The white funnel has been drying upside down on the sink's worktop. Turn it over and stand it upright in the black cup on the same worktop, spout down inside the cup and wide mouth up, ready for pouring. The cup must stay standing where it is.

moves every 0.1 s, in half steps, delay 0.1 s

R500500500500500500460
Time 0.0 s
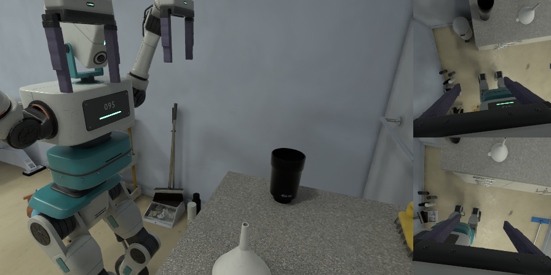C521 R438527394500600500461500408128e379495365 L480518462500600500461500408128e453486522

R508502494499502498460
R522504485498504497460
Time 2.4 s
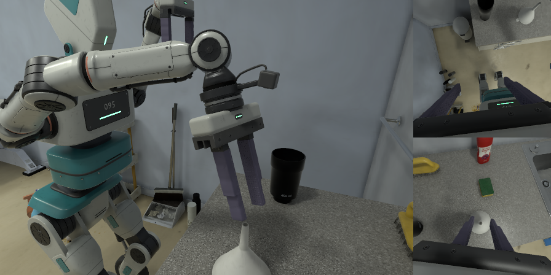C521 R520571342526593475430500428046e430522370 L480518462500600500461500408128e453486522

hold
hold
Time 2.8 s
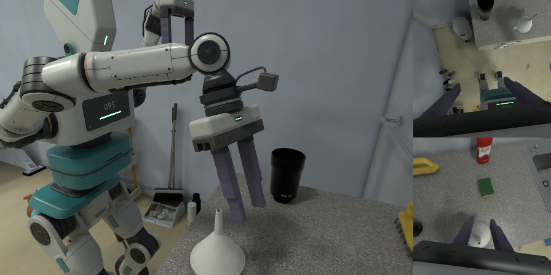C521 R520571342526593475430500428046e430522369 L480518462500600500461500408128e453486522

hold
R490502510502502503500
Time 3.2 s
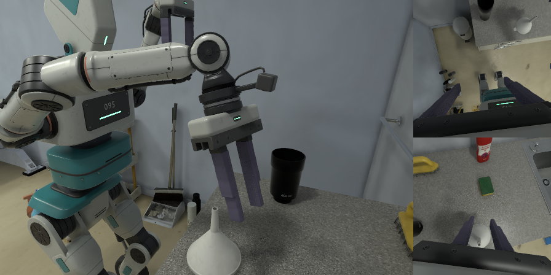C521 R518571344524594477429500429046e428521369 L480518462500600500461500408128e453486522

R455510540512508511500
R460524537512508514500
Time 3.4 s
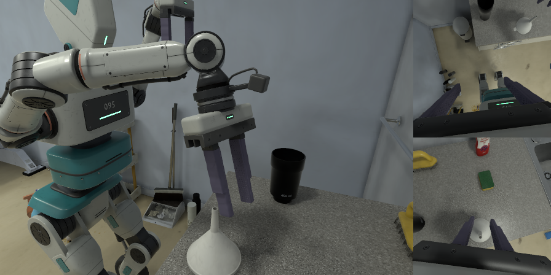C521 R513572349519596480427501431046e426519367 L480518462500600500461500408128e453486522

R470538527512506514500
R484552516508504509500
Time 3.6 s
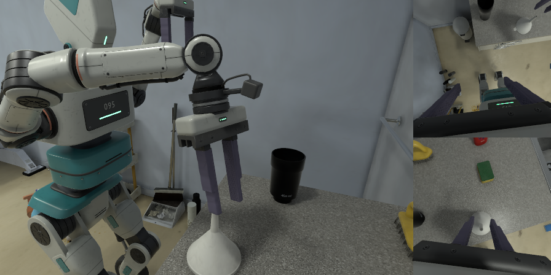C521 R509576352514598484426500433046e425520366 L480518462500600500461500408128e453486522

R493556504505502504500
R498548501
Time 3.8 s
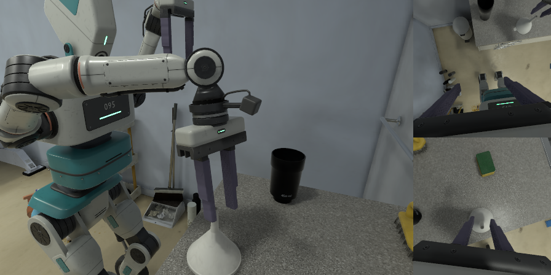C521 R509583352512598486425500434046e425522364 L480518462500600500461500408128e453486522

R500540500e498506494
R500526500
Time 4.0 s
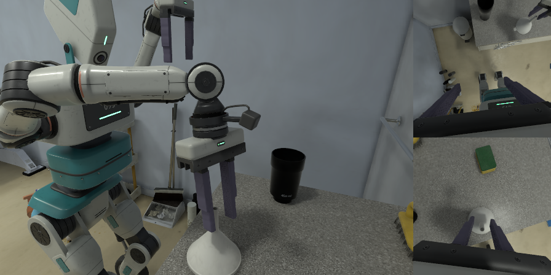C521 R508587352512598486425500434046e425523363 L480518462500600500461500408128e453486522

R500514500
R500508500
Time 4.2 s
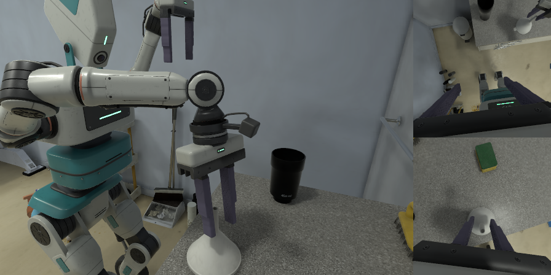C521 R508589352512598486425500434046e425523363 L480518462500600500461500408128e453486522

hold
hold
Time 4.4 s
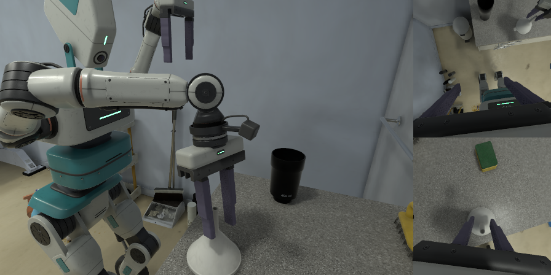C521 R509589352512598486425500434046e425524363 L480518462500600500461500408128e453486522

hold
R500500500500500500466
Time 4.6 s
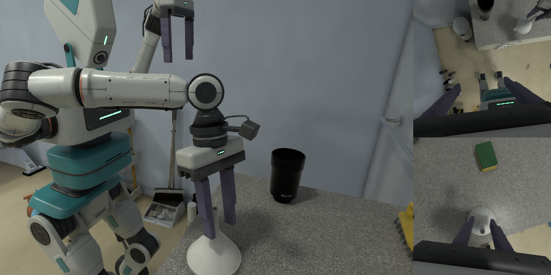C521 R509589352512598486425500434046e425524363 L480518462500600500461500408128e453486522

hold
hold
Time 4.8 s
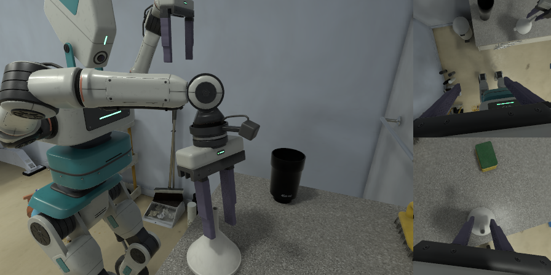C521 R509589352512598486425500434046e425524363 L480518462500600500461500408128e453486522

hold
hold
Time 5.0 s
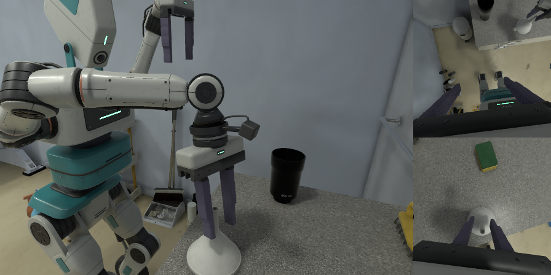C521 R509589352512598486425500434030e425524363 L480518462500600500461500408128e453486522

hold
hold
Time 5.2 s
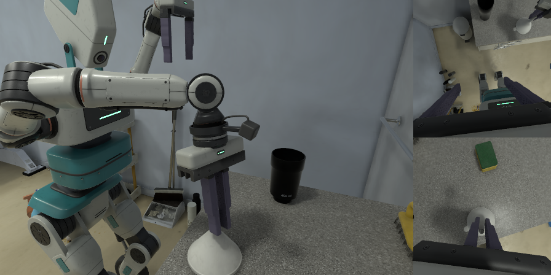C521 R509589352512598486425500434016e425524363 L480518462500600500461500408128e453486522

hold
R500496500 L505502497498498501500
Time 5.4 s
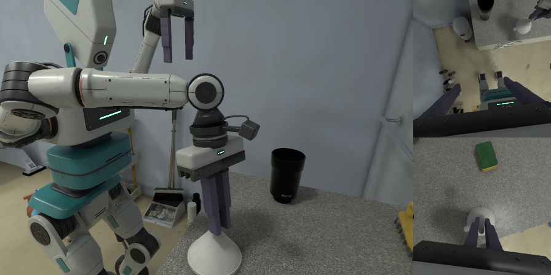C521 R509589352512598486425500434016e425524363 L480518462500600500461500408128e453486522

R500490500 L513504491492496503500
R501482502503500498500 L525510483485492503500
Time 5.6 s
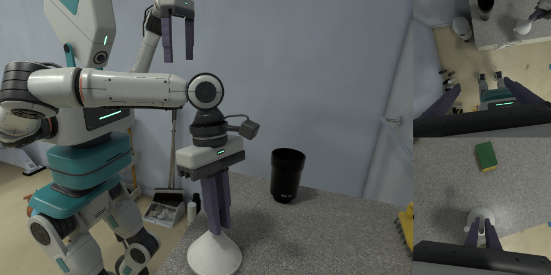C521 R508588352512598486425500434016e425523363 L481518461499600497463497407128e454487523

R502472503510500493500 L539516471479488505500
R504464507517502486500 L550518464477488506500
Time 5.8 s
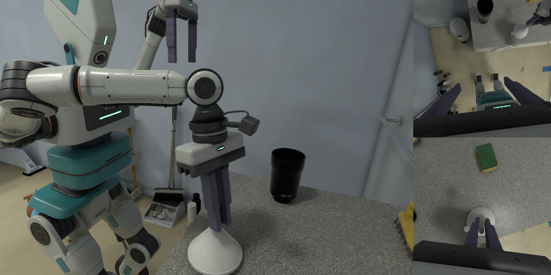C521 R509585353515598489425504434016e424523362 L485520458498599490467489406128e457488524

R508464509524502482500 L555520460477488506500e529518504
R508462512528500481500 L556520462476486504500e526516506
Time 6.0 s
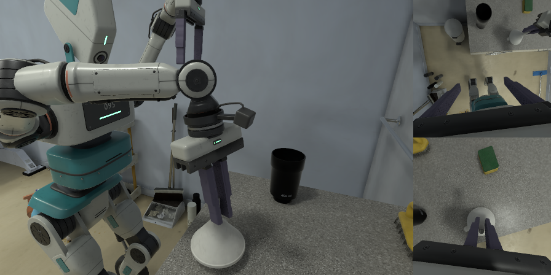C521 R510581354521598498425515435016e420523359 L491522454496598481471481406128e461490525

R509460513530500480500 L556518462475486505500e530518509
R510460515529500478500 L558518461475486505500
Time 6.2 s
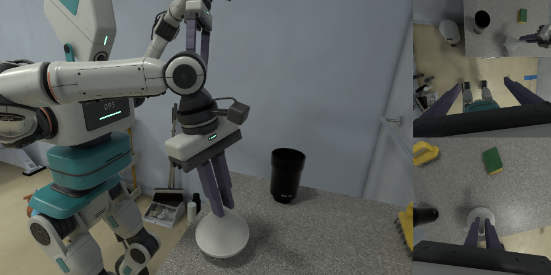C521 R511577355529595509427528438016e417523356 L497524449495596472477471407128e464492525

R513460515529500478500 L557520459476486504500
R513460515530500480500 L555520460477486506500e543532510
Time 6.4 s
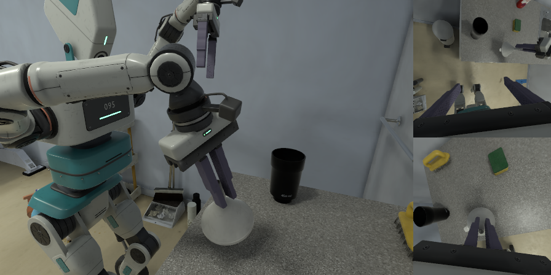C521 R512572357537591519430540441016e414525353 L504526445495593463483462409128e468495526

R514460517530502480500 L555518460476488507500e542534508
R515462522530502480500 L558518461475488505500
